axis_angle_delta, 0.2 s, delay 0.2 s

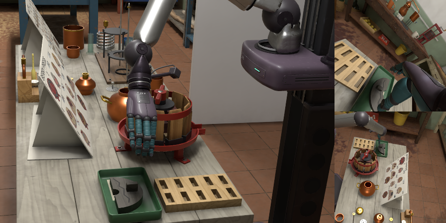R 537 270 155, 9 4 -100, -2 100 4, 96, tips 15 -12 123, 21 102 125, 4 106 126, -13 106 122, -28 102 104. Base. Camera 832 1543 799, -25 -89 -39, -97 24 6

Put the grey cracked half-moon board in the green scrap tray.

position: -4.7 -2.7 5.9; rotation: -0.29 0.95 0.14 0.4; thumb: 0.0 0.0 0.0; index: 0.0 0.3 -0.1; middle: 0.0 0.0 0.0; ring: 0.0 0.0 0.0; little: 0.0 0.2 -0.1
base: 0.0 0.0 0.0
